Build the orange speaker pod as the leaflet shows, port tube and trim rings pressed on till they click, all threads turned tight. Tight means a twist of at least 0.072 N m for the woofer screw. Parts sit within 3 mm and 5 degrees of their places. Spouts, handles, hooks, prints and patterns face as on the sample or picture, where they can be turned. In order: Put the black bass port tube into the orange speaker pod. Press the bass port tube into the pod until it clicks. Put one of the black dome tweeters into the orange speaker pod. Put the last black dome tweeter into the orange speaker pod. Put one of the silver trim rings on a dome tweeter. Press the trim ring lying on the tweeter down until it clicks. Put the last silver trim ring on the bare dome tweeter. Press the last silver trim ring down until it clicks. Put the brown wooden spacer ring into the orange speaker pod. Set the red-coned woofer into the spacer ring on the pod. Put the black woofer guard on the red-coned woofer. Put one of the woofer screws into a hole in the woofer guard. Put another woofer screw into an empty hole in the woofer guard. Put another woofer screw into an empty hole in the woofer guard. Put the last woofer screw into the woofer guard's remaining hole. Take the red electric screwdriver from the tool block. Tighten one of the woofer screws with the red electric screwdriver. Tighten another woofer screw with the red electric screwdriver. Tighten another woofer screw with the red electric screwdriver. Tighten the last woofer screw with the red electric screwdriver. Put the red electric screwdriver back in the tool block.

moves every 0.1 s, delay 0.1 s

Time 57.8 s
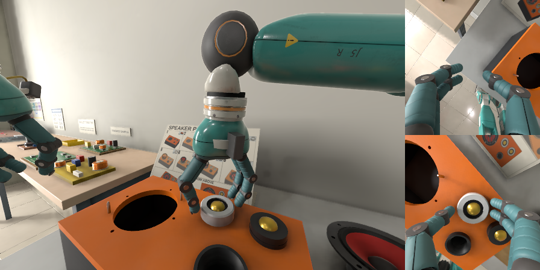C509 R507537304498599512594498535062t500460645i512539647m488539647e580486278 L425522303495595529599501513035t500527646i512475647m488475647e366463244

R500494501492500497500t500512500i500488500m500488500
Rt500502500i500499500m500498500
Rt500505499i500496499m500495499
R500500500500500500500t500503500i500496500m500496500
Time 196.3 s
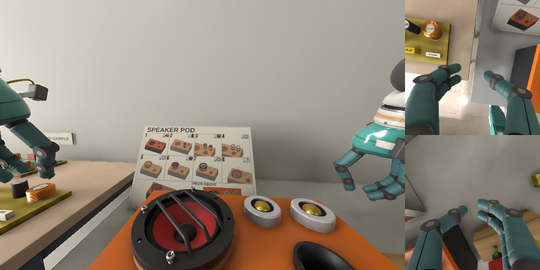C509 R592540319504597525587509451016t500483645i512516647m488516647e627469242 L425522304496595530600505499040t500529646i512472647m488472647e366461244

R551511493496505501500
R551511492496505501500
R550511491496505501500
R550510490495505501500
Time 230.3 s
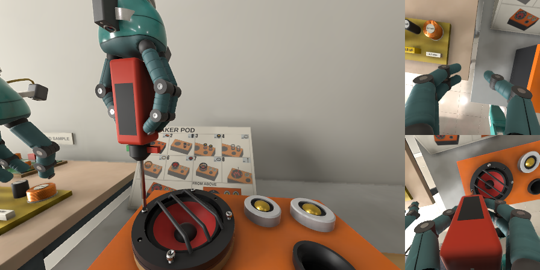C508 R477501298501600499597499474035t500474645i512526646m488527646e549452280 L425522304496595530600505499040t500529646i512472647m488472647e366461245

hold
hold
hold
hold
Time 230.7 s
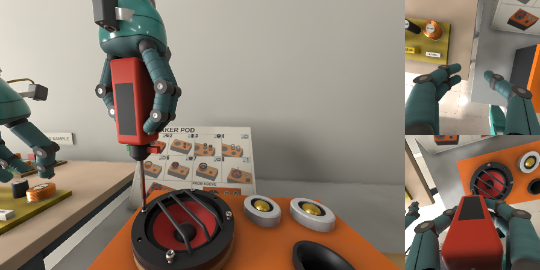C508 R478501298501600499597499474035t500474645i512526646m488527646e549452280 L425522304496595530600505499040t500529646i512472647m488472647e366461245

hold
hold
R501506501500496500500
R501502501500492499500
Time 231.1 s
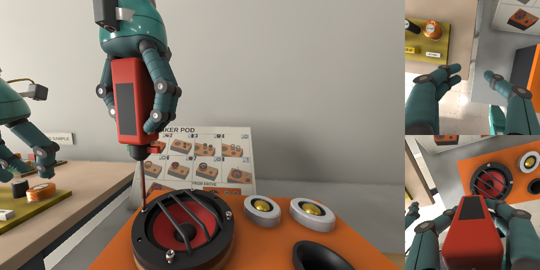C508 R478501298501600499597499475035t500474645i512526646m488527646e549452280 L425522304496595530600505499040t500529646i512472647m488472647e366461245

R500495501500494499500
R500488500
R502482498
R505483494
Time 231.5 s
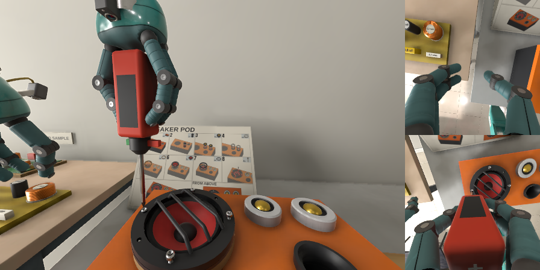C509 R478498298502600500598498482035t500474645i512527647m488527646e549451280 L425521304496595530600505499040t500529646i512472647m488472647e366460244

R512490485499502500500
R520497476499504500500
R524499471500505500500
R525500470500505500500
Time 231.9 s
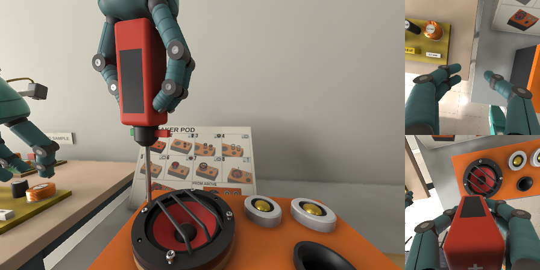C509 R484494290501600500598499478035t500474645i512527647m488527646e555448279 L425521304496595530600505499040t500529646i512472647m488472647e366460244

R521502474499504500500
R516505481499503500500
R508508489
R503510496i500473490
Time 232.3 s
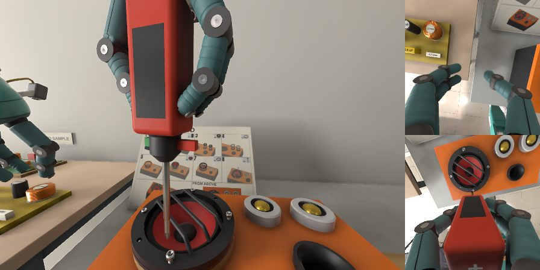C509 R492496280501600500596499473035t500474645i512527647m488527646e565448279 L425522304496595530600505499040t500529646i512472647m488472647e366460244

hold
R500502500
hold
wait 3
R499501500
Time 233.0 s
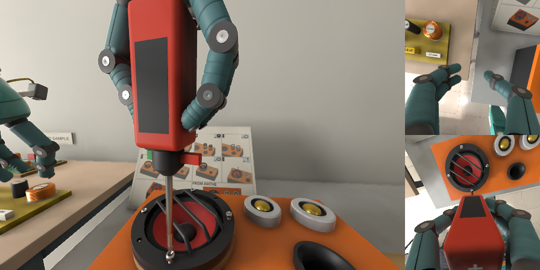C509 R493498280501600500596499473035t500474645i512527647m488527646e566449279 L425522304496595530600505499040t500529646i512472647m488472647e366460244

R499503501500501499500
R499506501
R500508500501500500500
R500508500
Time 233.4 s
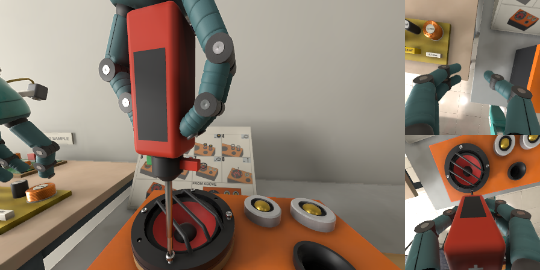C509 R492500280502600500596498472035t500474645i512527646m488527646e566450279 L425522304496595530600505499040t500529646i512472647m488472647e366460244

R501509500
hold
R500509501
hold
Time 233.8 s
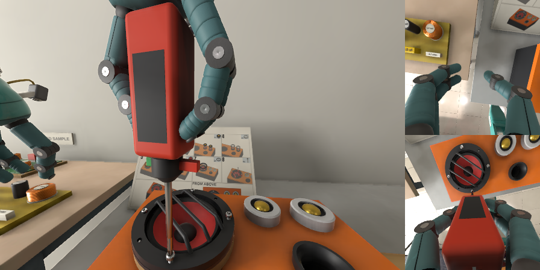C508 R492500280501600501596499472035t500474645i512526646m488527646e566450279 L425522304496595530600505499040t500529646i512472647m488472647e366461245

hold
R501508500
hold
hold
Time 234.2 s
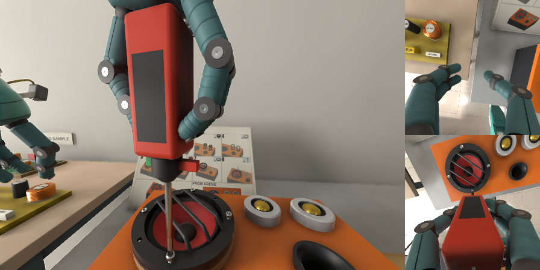C508 R492500280501600501596499472035t500474645i512526646m488527646e566450279 L425522304496595530600505499040t500529646i512472647m488472647e366461245

hold
hold
hold
R501508501
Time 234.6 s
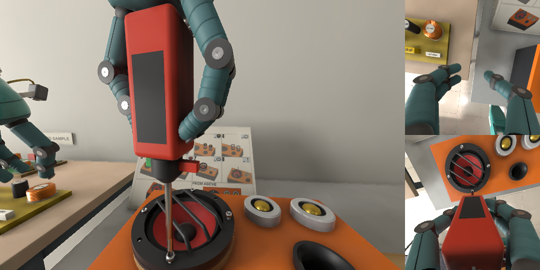C509 R492500280501600501596499472035t500474645i512526646m488527646e566450279 L425522304496595530600505499040t500529646i512472647m488472647e366461245

hold
R501508501
hold
R501508500
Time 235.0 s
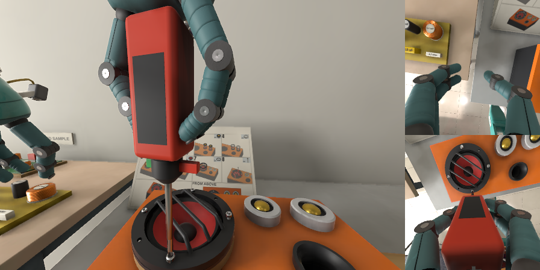C509 R492500280501600501596499472035t500474645i512526646m488527646e566450279 L425522304496595530600505499040t500529646i512472647m488472647e366461245

hold
R501509501
R501508501
hold
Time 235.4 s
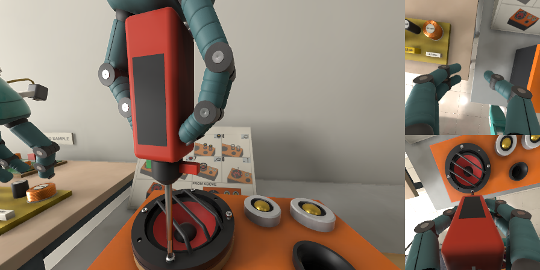C509 R492501280501600501596499472035t500474645i512526646m488527646e566450279 L425522304496595530600505499040t500529646i512472647m488472647e366461245

hold
R500508500
hold
R501508500
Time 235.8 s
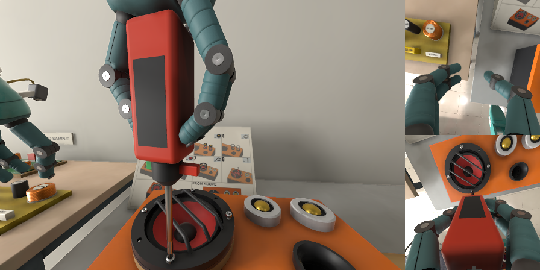C509 R492501280501600501596499472035t500474645i512526646m488527646e566450280 L425522304496595530600505499040t500529646i512472647m488472647e366461244

hold
hold
hold
hold
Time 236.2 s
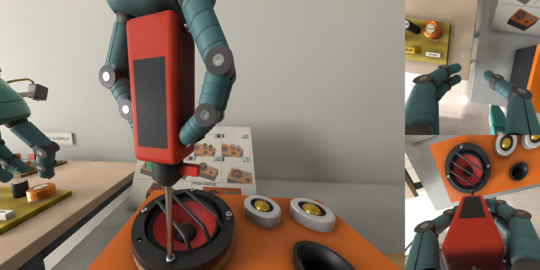C509 R492501280501600501596499472035t500474645i512526646m488527646e566450280 L425522304496595530600505499040t500529646i512472647m488472647e366461244

R500509500
hold
R501508500
R501508501
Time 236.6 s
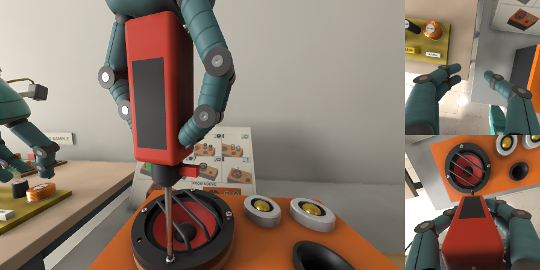C509 R492501280501600501596499472035t500474645i512526646m488527646e566451280 L425522304496595530600505499040t500529646i512472647m488472647e366461245

hold
hold
hold
Ri500475492
